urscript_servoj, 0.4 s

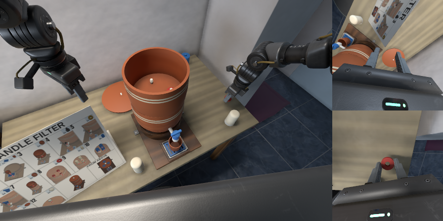R joints 86 41 -125 77 -45 4 -86, 575 -393 60, 11 7 -99, 57 -82 1, 35. L joints 123 30 -118 120 -67 19 -43, 460 220 332, 0 0 -100, 64 76 0, 45. Torso joints 735. Base. Head -7 57. Camera 120 -9 717, 54 -7 -84, -13 -99 0
servoj([1.5021, 0.7206, -2.1807, 1.3508, -0.7890, 0.0676, -1.4954]) # right
rq_move(173) # right
servoj([2.1382, 0.5272, -2.0678, 2.0976, -1.1685, 0.3286, -0.7577]) # left
rq_move(151) # left
set_torso([0.735])
set_base([0.000, 0.000, 0.0000])
set_head([-0.1308, 1.0000])

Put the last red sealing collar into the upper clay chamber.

servoj([1.7373, 0.7967, -2.1339, 1.5311, -1.0062, 0.1099, -1.3971]) # right
rq_move(182) # right
set_base([0.000, 0.000, -0.0003])
